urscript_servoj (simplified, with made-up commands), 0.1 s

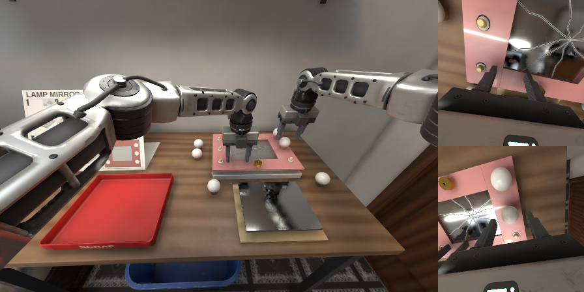R joints 104 20 -115 46 -68 77 15, 632 -208 882, 15 2 -99, 13 -99 0, 62. L joints 101 -3 -113 52 113 -79 58, 537 -17 832, 0 0 -100, 13 -99 0, 58. Torso joints 286. Base. Head 6 36. Camera 125 9 1176, 81 8 -58, 10 -99 0
right: servoj([1.8212, 0.3415, -2.0129, 0.8033, -1.1934, 1.3458, 0.2686])
right: rq_move(111)
left: servoj([1.7561, -0.0490, -1.9694, 0.9056, 1.9739, -1.3759, 1.0114])
left: rq_move(120)
set_torso([0.286])
set_base([0.000, 0.000, 0.0000])
set_head([0.1001, 0.6196])

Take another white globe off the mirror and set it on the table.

right: servoj([1.7419, 0.3159, -2.0172, 0.7614, -1.2129, 1.2773, 0.2604])
left: servoj([1.7327, -0.0514, -1.9800, 0.9018, 1.9659, -1.3556, 1.0072])
set_base([0.000, 0.000, -0.0001])
